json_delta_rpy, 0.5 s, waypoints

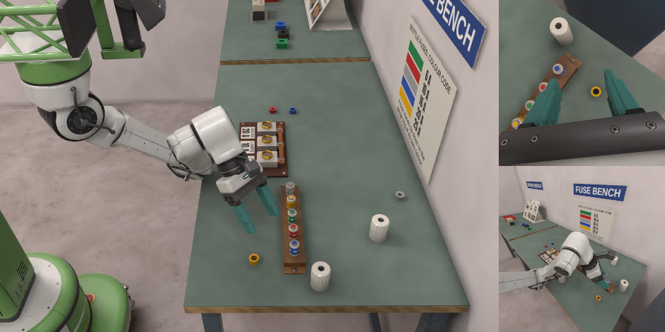R 734 -161 144, 39 -39 -83, -72 -70 -1, 60. Base. Camera 722 -827 871, -1 76 -65, 100 -2 -4

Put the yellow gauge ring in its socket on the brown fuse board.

{"arm": {"position": {"x": -16.5, "y": -5.9, "z": -60.2}, "rotation": {"roll": -2.7, "pitch": -1.7, "yaw": 2.8}}}
